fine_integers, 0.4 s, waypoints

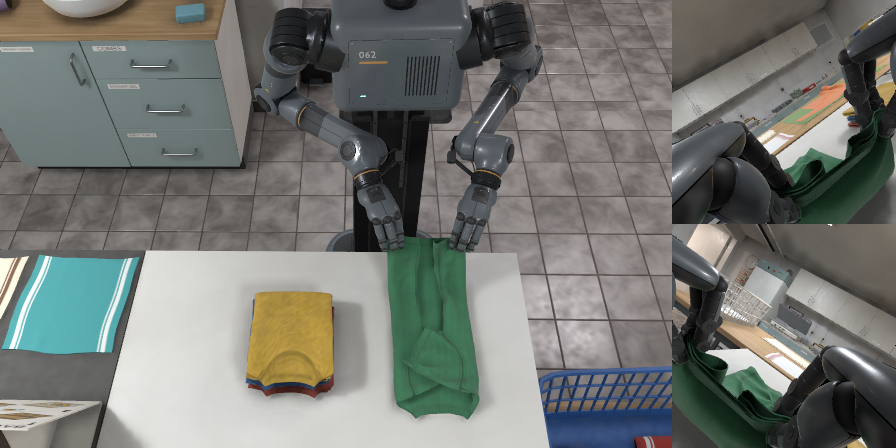R 383 -9 123, 44 24 -86, 85 20 49, 0, tips 17 35 125, 24 51 125, 6 52 126, -13 48 121. L 385 123 122, 43 -25 -87, -84 24 -48, 0, tips 16 -36 125, 24 -51 125, 6 -53 126, -13 -47 121. Base. Camera 1210 -100 1284, -60 -3 -80, -1 100 -3
38275,-909,12312,17310,22566,7051,0,1680,3507,12457,2380,5094,12509,560,5163,12592,-1263,4784,12127,38487,12268,12179,-16882,23026,-6924,0,1601,-3607,12455,2383,-5128,12519,560,-5258,12621,-1259,-4734,12117,0,0,0

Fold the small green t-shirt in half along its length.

42392,-668,15229,18091,23292,5838,0,2281,7728,10244,2179,2580,11202,560,3718,11745,-1222,4838,12128,42779,12686,15152,-17754,23612,-5879,0,2234,-7794,10261,2198,-2690,11336,560,-3814,11837,-1294,-4726,12119,-8,0,1
